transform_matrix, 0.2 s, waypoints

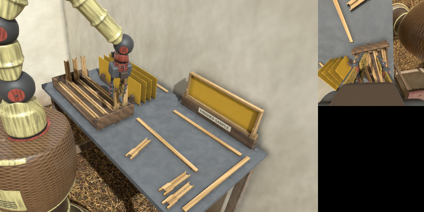R 315 -294 210, 18 17 -97, -67 74 1, 34. Base. Camera -699 -638 895, 81 11 -58, 19 -98 8
matrix: -0.720 -0.670 0.182 0.315 -0.647 0.743 0.171 -0.294 -0.250 0.005 -0.968 0.210; gripper: 0.034
base: 0.000 0.000 0.000

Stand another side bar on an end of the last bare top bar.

matrix: -0.819 -0.562 0.114 0.278 -0.557 0.827 0.079 -0.349 -0.139 0.001 -0.990 0.197
base: 0.000 0.000 -0.001
